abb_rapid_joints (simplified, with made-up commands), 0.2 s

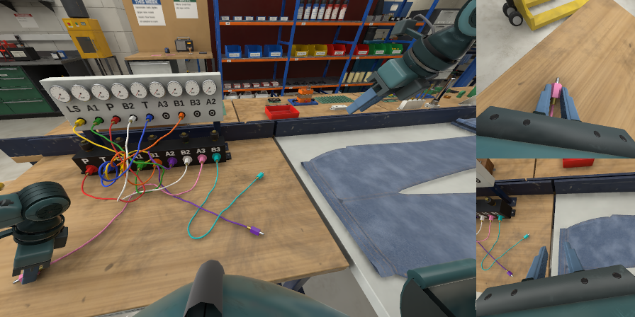R joints 117 78 -84 107 96 -88 16, 459 -372 301, 51 13 -85, 25 -97 1, 32. L joints 102 74 -125 118 73 -102 165, 303 448 16, -29 50 -82, 86 51 0, 18. Torso joints 336. Base. Camera 114 -13 454, 77 -11 -63, -15 -99 0
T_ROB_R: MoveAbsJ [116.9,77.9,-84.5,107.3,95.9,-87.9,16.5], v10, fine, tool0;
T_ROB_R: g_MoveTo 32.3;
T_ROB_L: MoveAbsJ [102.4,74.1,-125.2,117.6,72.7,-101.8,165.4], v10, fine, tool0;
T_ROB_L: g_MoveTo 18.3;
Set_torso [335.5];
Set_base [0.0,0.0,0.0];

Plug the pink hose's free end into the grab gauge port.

T_ROB_L: MoveAbsJ [102.9,74.3,-124.8,117.9,72.9,-102.5,165.3], v20, fine, tool0;
T_ROB_L: g_MoveTo 0.3;
Set_base [-0.1,0.0,0.0];
